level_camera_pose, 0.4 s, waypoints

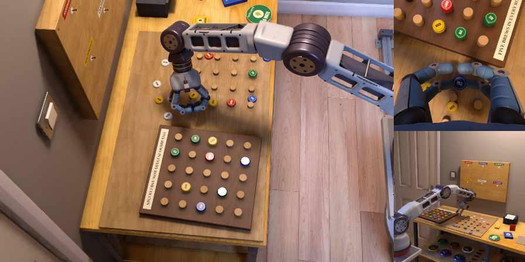R -97 1316 792, 10 87 -49, -98 1 -19, 5, tips 18 -16 127, 18 5 124, -18 20 131, -18 -20 131. Base. Camera 1370, -5 88 48, 100 6 0
R476829448510587451402501481005t500500500i500500500m500500500r500500500 B500500500

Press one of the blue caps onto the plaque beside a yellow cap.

R479827444511587451402501481005m500483491r500516491
